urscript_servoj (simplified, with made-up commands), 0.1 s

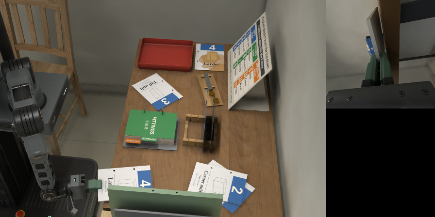R joints 62 76 100 -75 -89 -86, 417 -291 13, 98 22 -1, -1 0 -100, 4. Torso joints 520. Base. Camera 775 -1217 1464, -8 68 -73, 99 12 0
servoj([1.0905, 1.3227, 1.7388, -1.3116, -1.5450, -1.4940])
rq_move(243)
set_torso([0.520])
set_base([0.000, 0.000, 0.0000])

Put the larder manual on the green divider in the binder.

servoj([1.0793, 1.2237, 1.8169, -1.3016, -1.5434, -1.4733])
rq_move(254)
